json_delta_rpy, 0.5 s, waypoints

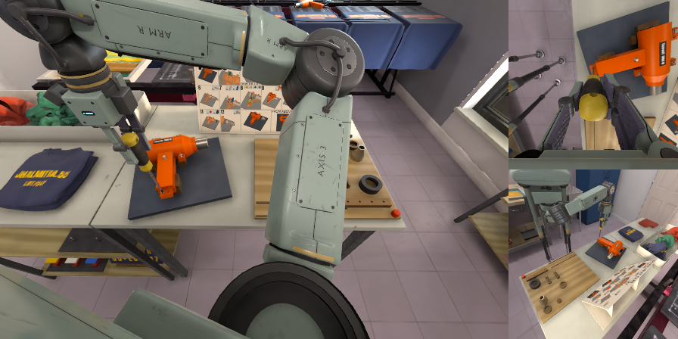R 428 372 236, 0 2 -100, 95 32 0, 30. Base. Head 20 50. Camera 227 26 535, 60 22 -77, 34 -94 0

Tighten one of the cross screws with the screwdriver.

{"arm": {"position": {"x": 5.5, "y": -0.6, "z": -6.0}, "rotation": {"roll": 0.3, "pitch": -0.7, "yaw": -61.7}, "grip": 0.18}, "base": {"forward": -0.1, "left": -0.1, "turn_left": 0.0}}
